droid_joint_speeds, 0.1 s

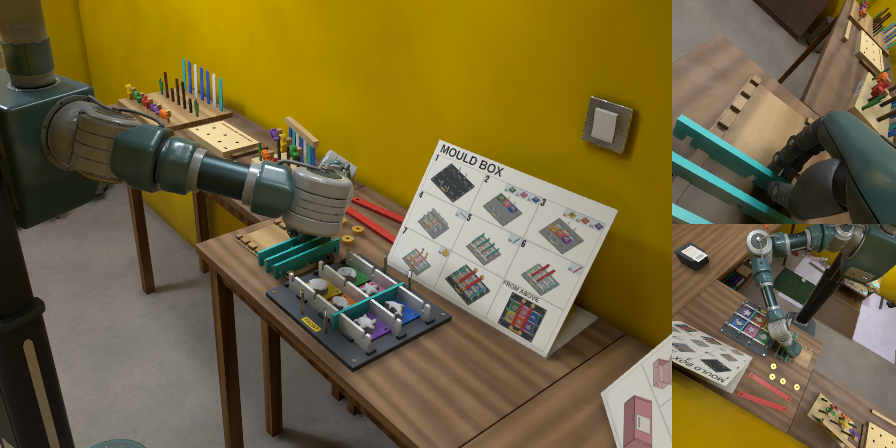R joints 67 62 -87 95 109 -49 -58, 498 -199 45, 0 0 -100, 23 97 0, 1, tips 15 38 124, 24 54 126, 7 54 125, -10 41 58, -21 40 53. Torso joints 705. Base. Camera -521 -1031 833, 71 50 -50, 59 -81 2

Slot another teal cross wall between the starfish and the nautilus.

[0.21, 0.12, 0.12, 0.18, 0.00, -0.26, 0.22, 1.00, 0.000, 0.000, 0.000, 0.000, 0.000, 0.000, 0.000, 0.000, 0.000, 0.000, 0.000, 0.000, 0.000, 0.000, 0.000, 0.000, 0.000, 0.000, 0.00]
